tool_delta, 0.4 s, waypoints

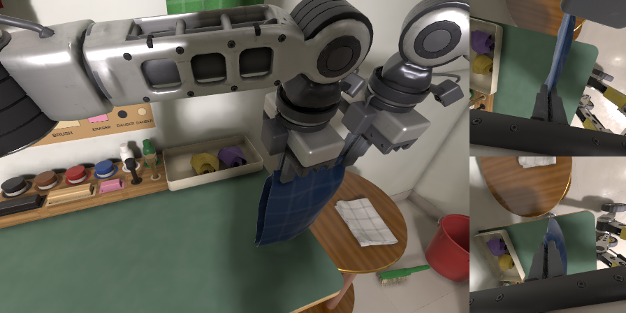R 198 241 319, -8 97 21, 32 23 -92, 4. L 82 241 278, 1 97 25, 34 23 -91, 4. Base. Head -10 37. Camera 1264, 0 60 80, 100 0 0

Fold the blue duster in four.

R504473526505500501497 L500472528504500500496 B500500500 E500500
